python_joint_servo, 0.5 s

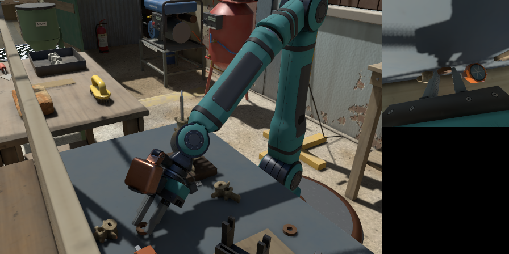R joints -21 -5 128 43 8 -47, 662 252 28, 68 36 -63, -47 88 0, 29. Camera 794 828 579, -36 -81 -46, -91 40 0
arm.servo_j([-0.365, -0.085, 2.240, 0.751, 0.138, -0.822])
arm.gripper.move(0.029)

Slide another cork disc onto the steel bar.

arm.servo_j([-0.385, -0.211, 2.196, -0.140, 0.268, 0.160])
arm.gripper.move(0.024)
